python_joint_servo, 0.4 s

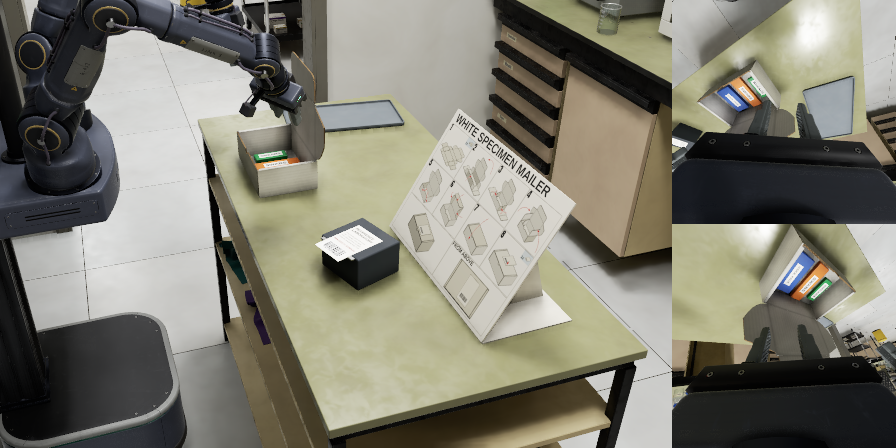R joints 21 27 15 92 7 44 -54, 555 -217 1036, 33 47 -82, -64 75 17, 39. L joints -29 28 -22 92 -3 52 -24, 519 126 1057, 19 -16 -97, 57 82 -2, 36. Torso joints 548. Base. Camera 140 -1739 1740, 28 80 -53, 94 -33 0
right.servo_j([0.360, 0.472, 0.264, 1.606, 0.128, 0.765, -0.935])
right.gripper.move(0.039)
left.servo_j([-0.505, 0.491, -0.376, 1.613, -0.059, 0.906, -0.418])
left.gripper.move(0.036)
torso.move(0.548)
base.move(0.000, 0.000, 0.000)

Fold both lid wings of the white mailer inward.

right.servo_j([0.579, 0.674, 0.439, 1.272, 0.193, 1.168, -1.476])
right.gripper.move(0.036)
left.servo_j([-0.320, 0.614, -0.188, 1.350, -0.015, 1.116, -0.949])
left.gripper.move(0.032)
